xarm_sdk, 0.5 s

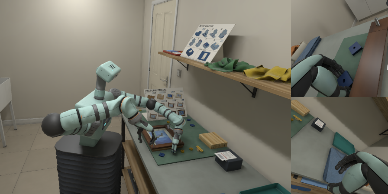R 409 -358 1152, 0 0 -100, 100 3 0, 33, tips 13 17 105, 20 62 105, 6 62 105. L 567 40 859, 0 0 -100, 10 100 0, 29, tips 12 -16 105, 20 -57 106, 5 -58 105. Base. Camera 488 -1128 1635, -11 94 -33, 99 14 5
right.set_servo_cartesian([408.7, -358.1, 1152.3, -179.9, -0.1, 91.8])
right.set_gripper_position(346)
right.move_thumb(12.8, 16.5, 104.6)
right.move_index(20.1, 62.1, 105.0)
right.move_middle(5.6, 61.8, 105.1)
left.set_servo_cartesian([567.4, 39.8, 859.3, 179.9, 0.0, 174.4])
left.set_gripper_position(308)
left.move_thumb(12.4, -15.7, 104.6)
left.move_index(20.2, -57.4, 105.6)
left.move_middle(5.1, -57.7, 105.2)
base.move(0.0, 0.0, 0.0)

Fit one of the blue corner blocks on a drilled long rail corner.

right.set_servo_cartesian([408.2, -358.1, 1152.6, -179.9, 0.0, 91.8])
right.set_gripper_position(344)
right.move_thumb(12.8, 16.9, 103.8)
right.move_middle(5.5, 61.3, 105.1)
left.set_servo_cartesian([521.3, 38.0, 931.1, 179.7, 0.3, 184.6])
left.set_gripper_position(151)
left.move_thumb(13.4, -30.5, 101.8)
left.move_index(19.2, -49.6, 103.7)
left.move_middle(4.8, -51.0, 103.2)
